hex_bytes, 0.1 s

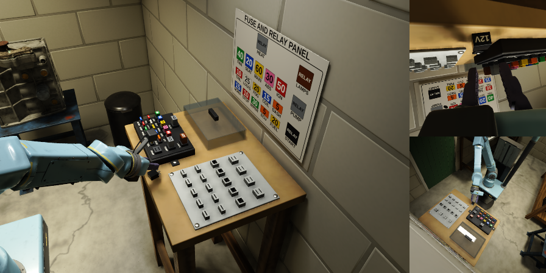R -144 605 619, 47 65 60, -79 1 61, 30. Base. Camera 1509, 0 63 78, 100 0 0

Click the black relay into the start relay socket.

8157F880185A7F1853958800800800
